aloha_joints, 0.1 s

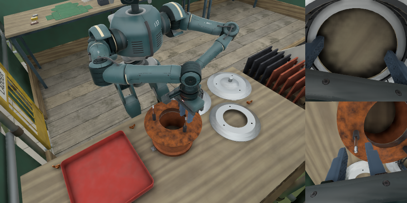R joints 102 19 -94 66 -80 94 -43, 561 -102 275, 0 0 -100, -100 0 0, 32. L joints 80 43 -115 123 -115 68 17, 319 149 21, 1 -1 -100, -94 -34 0, 107. Torso joints 382. Base. Camera 871 -412 829, -60 33 -73, 54 84 -7
[1.395, 0.744, -2.004, 2.149, -2.013, 1.187, 0.292, 0.97, 1.773, 0.324, -1.635, 1.152, -1.397, 1.647, -0.747, 0.29, 0.382, 0.000, 0.000, 0.000]

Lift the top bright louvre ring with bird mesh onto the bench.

[1.395, 0.744, -2.004, 2.149, -2.013, 1.187, 0.284, 0.88, 1.714, 0.339, -1.658, 1.187, -1.433, 1.583, -0.731, 0.29, 0.382, 0.000, 0.000, 0.000]
